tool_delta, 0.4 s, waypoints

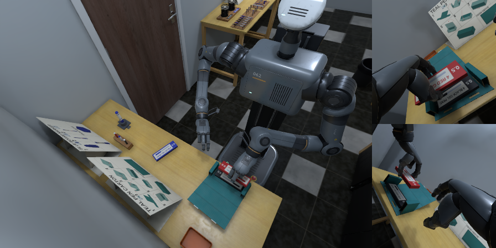R 16 885 488, -2 84 -54, -3 -54 -84, 64, tips 16 6 124, 27 87 125, 6 87 125, -13 40 66. L 149 902 329, -15 98 -12, 63 19 76, 45, tips 16 -15 124, 26 -77 124, 6 -77 124, -14 -43 56. Base. Camera 1021, -8 81 58, 99 10 0

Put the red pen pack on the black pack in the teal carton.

R500500500500500500501t500500500i500500500m500500500r500500499 L513504509495501499486t501486498i499506499m500506499r500500500 B500500500
